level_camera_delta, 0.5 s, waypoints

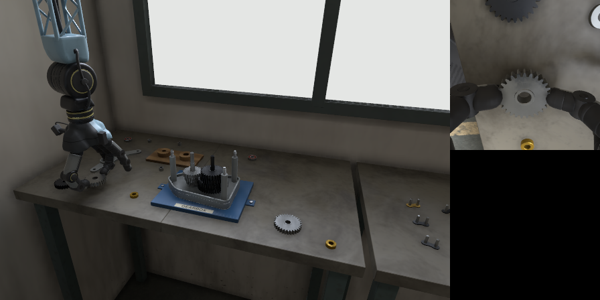R -349 435 712, 1 100 2, 38 -2 93, 45, tips 0 -36 158, 30 95 176, 0 33 161, -30 98 175. Camera 463, 0 43 90, 100 -1 0

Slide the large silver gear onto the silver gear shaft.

R578445495500497500485t500510496i500500500m500483493r500497501
